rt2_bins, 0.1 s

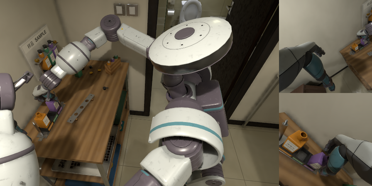R 869 -122 958, 4 -32 -95, 100 9 1, 71, tips 21 12 153, 34 103 154, 9 103 154. L 608 307 1306, 0 0 -100, -100 0 0, 119, tips 22 14 152, 30 -130 154, 6 -130 154. Base. Camera 157 497 1761, 14 -70 -70, -98 -20 1

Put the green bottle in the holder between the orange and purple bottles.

0 128 127 140 128 128 129 103 128 128 128 128 128 128 128 128 128 128 128 128 128 128 128 0 128 128 128 128 128 128 128 128 128 128 128 128
